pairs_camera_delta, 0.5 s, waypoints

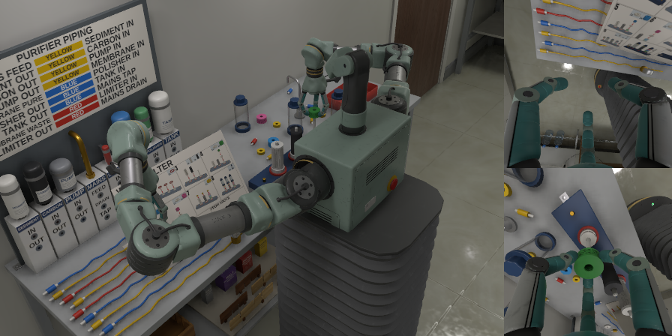R 232 -214 1975, 6 80 60, -25 59 -76, 37, tips 0 -26 147, 24 13 146, -23 14 147. L -267 119 1352, 6 79 61, 3 -61 79, 69, tips 0 43 147, 37 -21 147, -37 -21 147. Base. Camera 2017, -6 -79 -60

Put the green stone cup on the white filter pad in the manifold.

R: position x=+6 y=+68 z=+52 rotation rx=+0.1 ry=+0.0 rz=+0.1 grip=-15 thumb thumb_x=+0 thumb_y=+8 thumb_z=-3 index index_x=-10 index_y=-6 index_z=-4 middle middle_x=+11 middle_y=-6 middle_z=-4 | L: position x=+0 y=+0 z=+0 grip=+1 thumb thumb_x=+0 thumb_y=+0 thumb_z=+0 index index_x=+0 index_y=+0 index_z=+0 middle middle_x=+0 middle_y=+0 middle_z=+0 | base forward=+0 left=+0 turn_left=+0.0
